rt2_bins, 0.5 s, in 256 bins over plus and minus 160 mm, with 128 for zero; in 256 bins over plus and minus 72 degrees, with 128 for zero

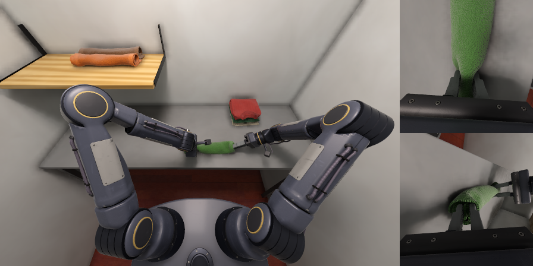R 439 -193 842, 0 83 -56, -24 54 80, 13. L 440 26 824, 40 -15 -90, -91 0 -41, 22. Base. Head 0 52. Camera 48 -1 1468, 61 0 -79, 0 -100 0

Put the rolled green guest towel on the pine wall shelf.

0 128 112 133 128 125 129 226 128 128 128 128 128 128 210 128 128 128 128 128
